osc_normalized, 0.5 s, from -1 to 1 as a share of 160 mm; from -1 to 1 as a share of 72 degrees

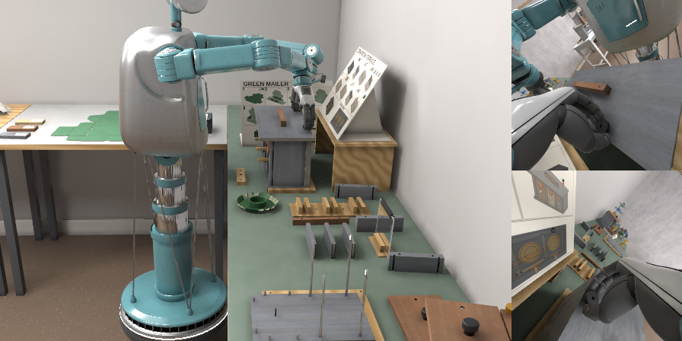R 515 -126 227, 0 -1 -100, 2 -100 1, 29, tips 15 25 124, 24 68 125, 7 68 125. L 514 121 227, 1 1 -100, 49 87 1, 28, tips 15 -25 124, 24 -68 125, 6 -68 125. Base. Camera 238 -2033 788, 5 93 -36, 100 -4 2

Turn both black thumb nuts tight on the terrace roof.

[0.003, -0.003, -0.002, -0.002, 0.004, 0.715, 0.42, 0.000, 0.000, 0.000, 0.000, 0.000, 0.000, 0.000, 0.000, 0.000, 0.000, 0.002, 0.002, 0.003, -0.006, 0.710, 0.41, 0.000, 0.000, 0.000, 0.000, 0.000, 0.000, 0.000, 0.000, 0.000, 0.000, 0.000, 0.000]
